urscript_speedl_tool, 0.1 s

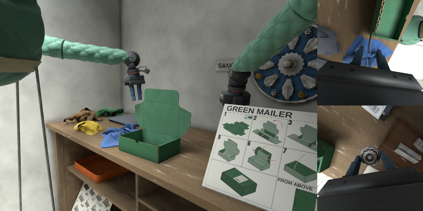R 316 196 920, 0 97 26, 100 0 1, 56. L -116 139 1160, 13 98 -11, -64 0 -77, 36. Base. Camera 379, 0 15 99, 100 -1 0

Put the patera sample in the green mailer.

speedl(in_tool([0.020, -0.202, -0.106, -0.07, -0.04, 0.37]), a=5) # right
rq_move(144) # right
speedl(in_tool([0.000, 0.000, 0.000, 0.00, 0.00, 0.00]), a=5) # left
rq_move(171) # left
set_base([0.000, 0.000, 0.00])
